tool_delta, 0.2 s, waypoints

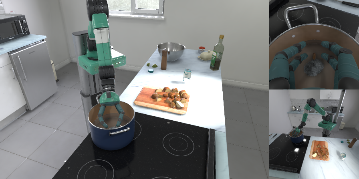R -106 573 647, 12 70 -70, -99 1 -16, 39, tips 18 -28 147, 18 27 147, -18 27 147, -18 -27 147. Camera 678, 0 51 86, 100 1 0

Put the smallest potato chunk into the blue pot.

R518500467500500500531t500485500i500516500m500516500r500483500
